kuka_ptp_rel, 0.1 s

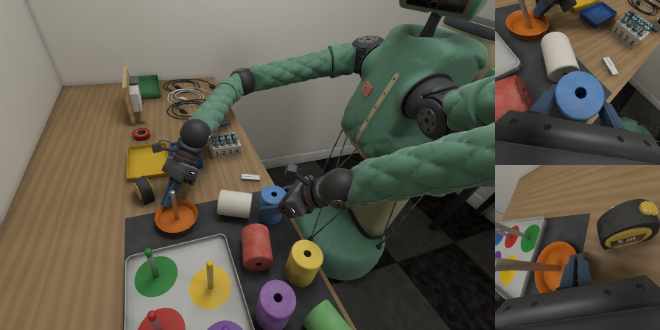R joints 75 8 -78 81 -123 53 48, 888 304 27, 43 58 -70, 54 -78 -31, 4. L joints -18 130 -10 136 -57 -3 -22, 597 355 63, 52 -48 -71, -67 -74 1, 70. Torso joints 520. Camera 773 789 592, -16 -73 -66, -99 15 8

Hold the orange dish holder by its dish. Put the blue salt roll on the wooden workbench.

R: GRIP(0.4)
L: PTP_REL {A1 0.18, A2 0.15, A3 -0.11, A4 0.18, A5 0.07, A6 -0.08, A7 0.03}
L: GRIP(59.7)
